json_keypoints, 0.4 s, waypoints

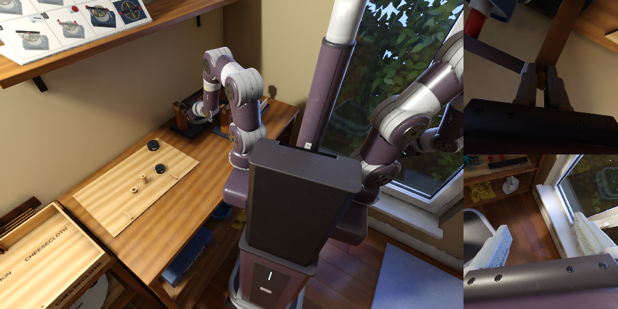R 298 -280 252, 56 38 -73, 80 -46 38, 94. L 332 614 170, 33 83 -44, -94 23 -26, 17. Base. Camera -496 14 848, 65 27 -71, 37 -93 -2
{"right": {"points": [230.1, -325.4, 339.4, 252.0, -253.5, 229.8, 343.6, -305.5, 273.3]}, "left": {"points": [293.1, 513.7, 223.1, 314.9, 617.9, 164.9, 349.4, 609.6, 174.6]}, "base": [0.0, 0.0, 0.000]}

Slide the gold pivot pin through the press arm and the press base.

{"right": {"points": [229.9, -326.1, 339.2, 251.8, -254.2, 229.7, 343.4, -306.2, 273.2]}, "left": {"points": [294.5, 517.3, 223.7, 324.2, 619.7, 167.8, 343.0, 615.2, 173.0]}, "base": [0.0, -0.1, 0.000]}
